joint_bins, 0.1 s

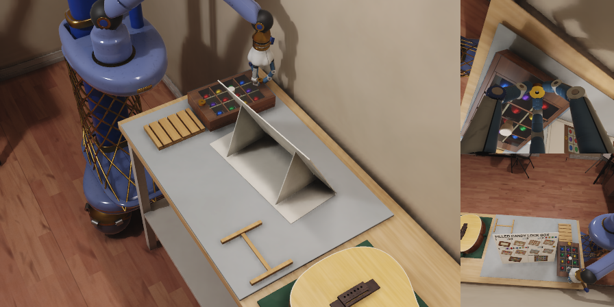R joints -56 46 -12 82 11 53 39, 422 409 80, 0 0 -100, 100 4 0, 19, tips 0 -18 146, 15 9 146, -15 9 146. Torso joints 532. Base. Camera 1755 -520 1441, -58 35 -73, 52 86 0

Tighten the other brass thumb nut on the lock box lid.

128 128 128 128 128 128 128 8 128 128 128 128 128 128 128 128 128 128 128 128 128
